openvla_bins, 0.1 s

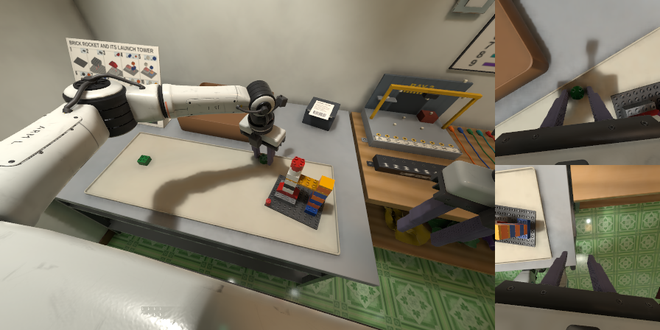R 346 133 348, 0 62 78, 88 37 -29, 48. L 58 -26 624, 12 49 87, 81 46 -37, 45. Base. Head 14 52. Camera 499, 0 -62 -78

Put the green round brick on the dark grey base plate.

128 128 128 128 128 128 96 128 128 128 128 128 128 0 128 128 128 128 128
